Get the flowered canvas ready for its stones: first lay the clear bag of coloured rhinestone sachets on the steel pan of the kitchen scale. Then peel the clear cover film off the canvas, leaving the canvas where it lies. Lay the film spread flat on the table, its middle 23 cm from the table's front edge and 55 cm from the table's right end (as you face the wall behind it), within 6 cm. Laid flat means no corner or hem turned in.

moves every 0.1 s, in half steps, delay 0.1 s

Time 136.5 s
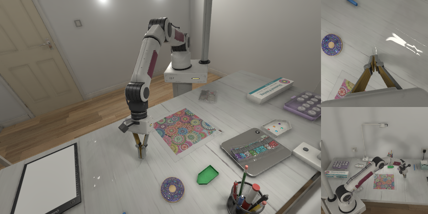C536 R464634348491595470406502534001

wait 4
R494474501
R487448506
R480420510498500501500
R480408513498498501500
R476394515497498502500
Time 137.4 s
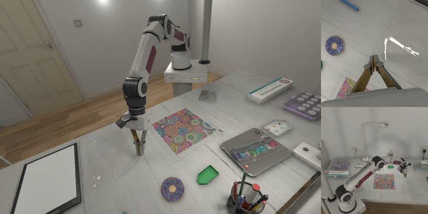C536 R463627349491595470406502534001

R474384516496498505500
R474378519494498506500
R477374516494496506500
R488374515491496505500
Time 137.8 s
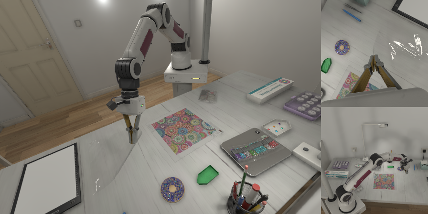C536 R459608351489594467406501533001

R501374509491496505500
R518374506489496505500
R531376504489496505500
R540378501486496504500
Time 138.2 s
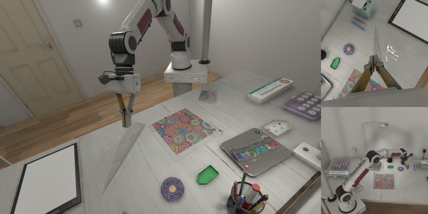C536 R458588353487591462405500531001

R547382499486496504500
R560390494485496502500
R573398488487496501500
R590416482488498500500
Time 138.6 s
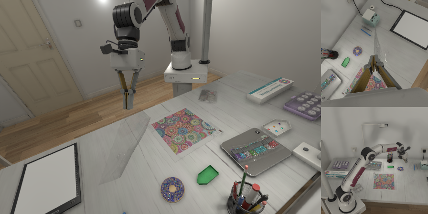C536 R465568353486588454404500529001

R603432476490498499500
R611444471489498497500
R613448470489498497500
R615450469489498497500
